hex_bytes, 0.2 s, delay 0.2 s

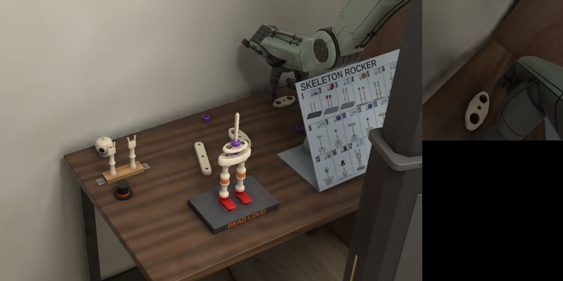R 274 1171 1841, 0 100 0, 82 0 58, 64, tips 19 -1 149, 19 113 150, 8 52 89, -13 48 80. Base. Camera 1216, 2 60 80, 100 -3 0

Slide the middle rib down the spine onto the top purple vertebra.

81880B881800800800718800800800800800800800800800800800800800800800
